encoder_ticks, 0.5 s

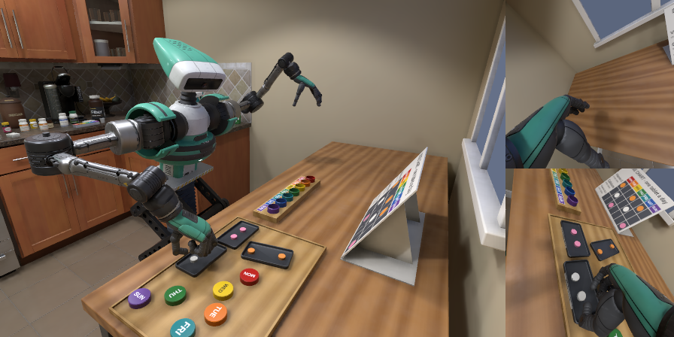R joints 99 103 -94 109 106 -61 -37, 403 -453 32, -10 -8 -99, 79 60 -12, 13, tips 17 27 107, 17 67 108, 6 43 74, -10 41 66, -21 39 59. L joints 124 85 -72 112 78 -104 45, 430 421 309, 1 0 -100, -91 -42 -1, 96, tips 15 12 123, 21 -106 124, 4 -106 125, -13 -107 122, -28 -104 102. Torso joints 208. Base. Camera 776 -893 464, -41 85 -34, 90 43 0
3178,3226,983,3283,3258,1351,1623,13,17,27,107,17,67,108,6,43,74,-10,41,66,-21,39,59,3460,3014,1231,3318,2940,866,2555,96,15,12,123,21,-106,124,4,-106,125,-13,-107,122,-28,-104,102,208,0,0,2048

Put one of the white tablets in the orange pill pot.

3162,3236,967,3306,3248,1383,1628,13,17,27,107,17,67,108,6,43,73,-10,41,66,-21,39,59,3460,3014,1231,3318,2939,866,2555,96,15,12,123,21,-106,124,4,-106,125,-13,-107,122,-28,-104,102,208,0,0,2048
